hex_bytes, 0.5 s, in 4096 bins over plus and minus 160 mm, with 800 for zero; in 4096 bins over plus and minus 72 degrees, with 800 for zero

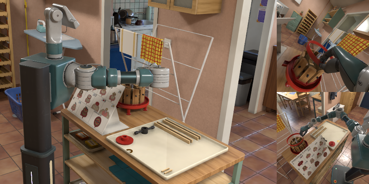R 33 675 2029, -18 88 44, -33 -48 81, 0, tips 16 42 124, 24 55 126, 9 55 125, -9 40 59, -20 38 54. Base. Camera 903, 2 35 94, 100 -5 0

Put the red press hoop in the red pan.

7E07DE86881484D82AFEF800800800800800800800800800800800800800800800800800800
